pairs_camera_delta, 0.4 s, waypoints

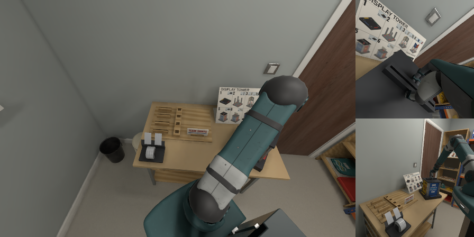R 516 36 880, 6 70 71, 63 -58 51, 20, tips 16 23 124, 20 58 125, 4 59 125. Base. Head -30 48. Camera 940, 0 -67 -74

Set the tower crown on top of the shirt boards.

position x=+0 y=+0 z=+0 rotation rx=+0.0 ry=+0.2 rz=+0.1 grip=+9 thumb thumb_x=+1 thumb_y=-6 thumb_z=+0 index index_x=+4 index_y=+6 index_z=+0 middle middle_x=+0 middle_y=+6 middle_z=+0 | base forward=+0 left=+0 turn_left=+0.0
